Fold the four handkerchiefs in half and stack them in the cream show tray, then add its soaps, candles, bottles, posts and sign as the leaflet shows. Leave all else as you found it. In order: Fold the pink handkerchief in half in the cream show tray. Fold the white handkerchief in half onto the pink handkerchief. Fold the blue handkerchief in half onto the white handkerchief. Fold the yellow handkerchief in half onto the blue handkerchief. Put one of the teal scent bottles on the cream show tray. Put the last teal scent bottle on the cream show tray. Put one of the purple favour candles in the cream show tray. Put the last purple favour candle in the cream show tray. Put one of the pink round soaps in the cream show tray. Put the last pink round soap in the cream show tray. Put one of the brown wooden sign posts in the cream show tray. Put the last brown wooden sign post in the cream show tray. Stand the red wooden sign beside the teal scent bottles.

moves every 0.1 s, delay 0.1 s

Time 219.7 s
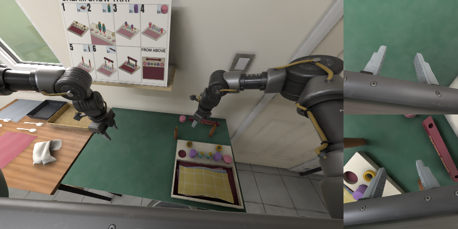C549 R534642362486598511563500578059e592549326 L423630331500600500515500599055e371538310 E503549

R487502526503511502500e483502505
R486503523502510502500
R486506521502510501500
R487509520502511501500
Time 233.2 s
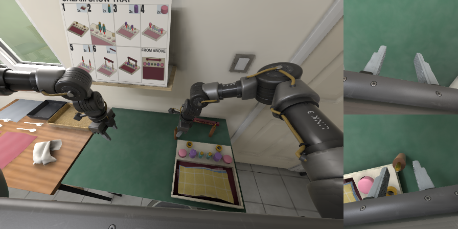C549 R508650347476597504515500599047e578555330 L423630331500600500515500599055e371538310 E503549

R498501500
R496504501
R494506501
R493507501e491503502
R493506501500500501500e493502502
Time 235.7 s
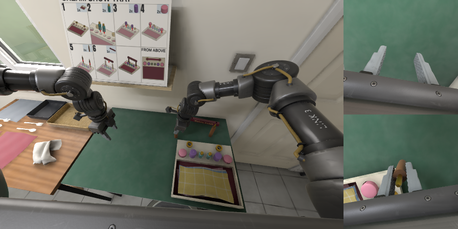C549 R504647348475597504515500599021e575553330 L423630331500600500515500599055e371538310 E503549

R505482497
R509482493
R512486490
R515490487
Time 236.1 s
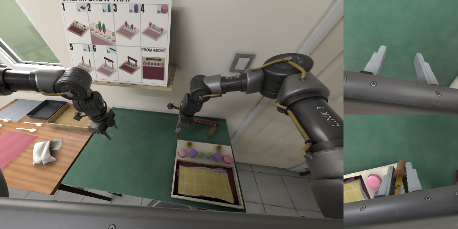C549 R507640346475597504515500599021e579548329 L423630331500600500515500599055e371538310 E503549

R517494486
R518497485e519493495
R518498485
R518499486
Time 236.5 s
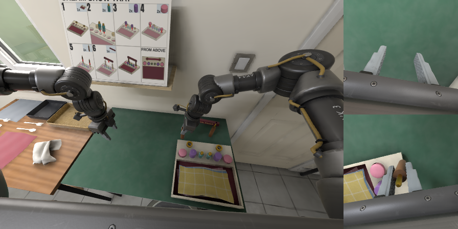C549 R515637339475597504515500599021e588544327 L423629331500600500515500599055e371538310 E503549

R517499487
R515500489
R512503491
R509506492
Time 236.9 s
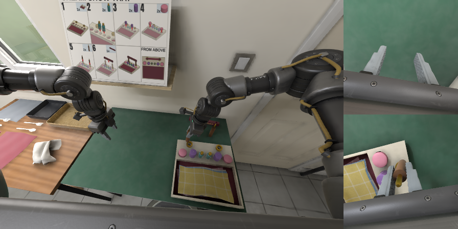C549 R521637335475597504515500599021e593544326 L423629331500600500515500599055e371538310 E503549

R507508494
R505507497
R503505498
hold
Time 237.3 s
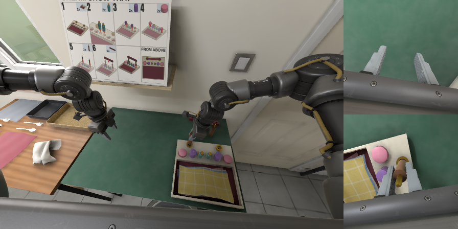C549 R524640333475597504515500599021e597547325 L423629331500600500515500599055e371537310 E503549

R500500500
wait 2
R499500500
R499501500
R499502500
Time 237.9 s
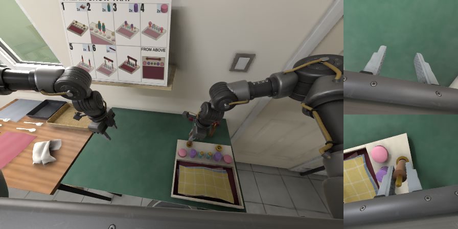C549 R524641333475597504515500599021e597547325 L423629331500600500515500599055e371537310 E503549

R500503500
R500504500
R500504500
R500504500
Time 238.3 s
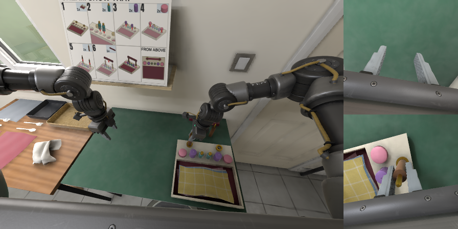C549 R524642333475597503515500599021e596549325 L423629331500600500515500599055e371537310 E503549

R500504500
hold
hold
hold
R501503499
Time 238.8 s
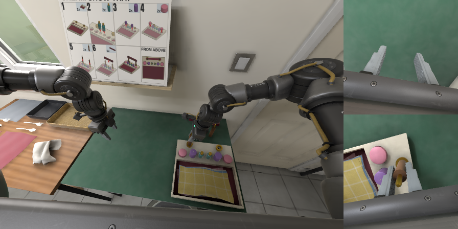C549 R524643333475597504515500599021e596549325 L423629331500600500515500599055e371537310 E503549

R501505500
R500506500
R500506500
R500506500
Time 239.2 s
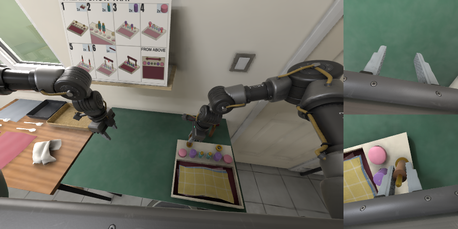C549 R524645333475597503515500599021e596551325 L423629331500600500515500599055e371537310 E503549

R500506500
R500506500
R500506500
hold
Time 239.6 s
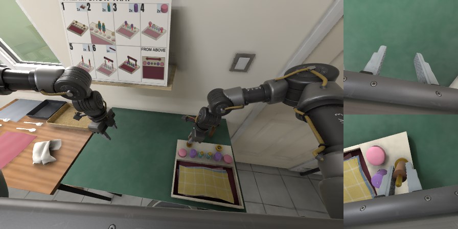C549 R524648333475597504515500599021e596553325 L423629331500600500515500599055e371537310 E503549

hold
R501501499
hold
R501503499
R501504499
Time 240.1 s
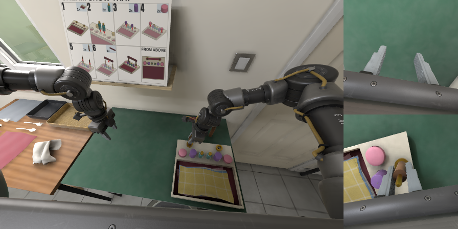C549 R524648333475597504515500599021e596554325 L423629331500600500515500599055e371538310 E503549

R501506499
R500508499
hold
hold
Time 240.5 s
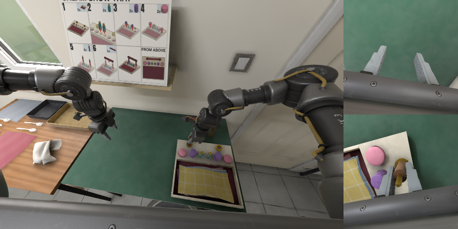C549 R524649333475597504515500599021e596554326 L423629331500600500515500599055e371538311 E503549

hold
R501505499
R501503499
R501501499
R501499499
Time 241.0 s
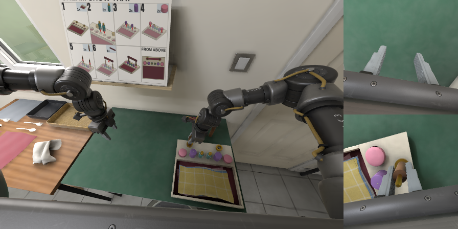C549 R524649333474597504515500599021e597554325 L423629331500600500515500599055e371538310 E503549

Re497494501
hold
hold
hold
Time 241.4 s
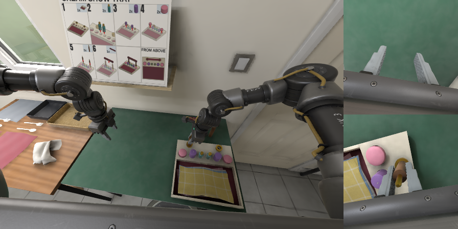C549 R524649333475597504515500599021e596553326 L423630331500600500515500599055e371538310 E503549

R501500500500500500509
hold
R500499500
R500498500
R500498500
